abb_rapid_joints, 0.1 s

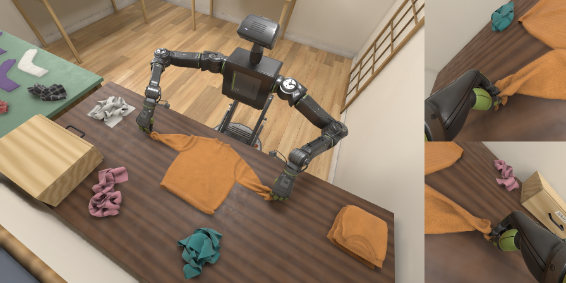R joints 88 70 -90 100 -112 57 -143, 532 -367 16, 0 0 -100, 100 0 0, 0, tips 14 42 124, 22 53 126, 4 43 123, -13 47 121, -27 49 110. L joints 66 68 -62 101 63 -65 32, 533 365 19, 1 0 -100, -100 1 -1, 0, tips 15 -38 125, 21 -52 126, 5 -50 125, -13 -47 122, -28 -50 110. Torso joints 245. Base. Camera 955 217 886, -51 -23 -83, -48 88 5
T_ROB_R: MoveAbsJ [88.4,70.3,-90.2,100.5,-112.0,57.3,-143.3], vmax, fine, tool0;
T_ROB_R: g_MoveTo 0.0;
T_ROB_R: Set_thumb [14.3,42.4,124.3];
T_ROB_R: Set_index [21.8,53.0,126.3];
T_ROB_R: Set_middle [3.6,42.7,123.4];
T_ROB_R: Set_ring [-12.6,46.8,121.1];
T_ROB_R: Set_little [-27.2,49.3,109.5];
T_ROB_L: MoveAbsJ [66.0,68.4,-61.6,100.8,63.1,-64.9,32.4], vmax, fine, tool0;
T_ROB_L: g_MoveTo 0.0;
T_ROB_L: Set_thumb [14.8,-38.4,125.2];
T_ROB_L: Set_index [21.3,-52.2,126.2];
T_ROB_L: Set_middle [4.9,-50.1,125.2];
T_ROB_L: Set_ring [-12.5,-47.4,121.9];
T_ROB_L: Set_little [-27.9,-49.5,109.7];
Set_torso [245.4];
Set_base [0.0,0.0,0.0];

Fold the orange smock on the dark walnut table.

T_ROB_R: MoveAbsJ [88.2,70.2,-90.4,100.5,-112.2,57.3,-143.1], vmax, fine, tool0;
T_ROB_R: Set_thumb [20.9,83.8,98.6];
T_ROB_R: Set_index [18.3,27.9,113.4];
T_ROB_R: Set_middle [5.6,34.6,118.7];
T_ROB_R: Set_ring [-12.6,47.1,121.1];
T_ROB_R: Set_little [-27.5,49.6,109.5];
T_ROB_L: MoveAbsJ [65.8,68.3,-61.8,100.6,63.1,-64.8,32.4], vmax, fine, tool0;
T_ROB_L: Set_thumb [20.9,-83.0,98.9];
T_ROB_L: Set_index [18.6,-25.7,112.9];
T_ROB_L: Set_middle [4.8,-38.4,118.8];
T_ROB_L: Set_ring [-12.5,-47.8,121.9];
T_ROB_L: Set_little [-27.7,-50.4,109.7];
Set_base [0.0,-0.1,0.0];
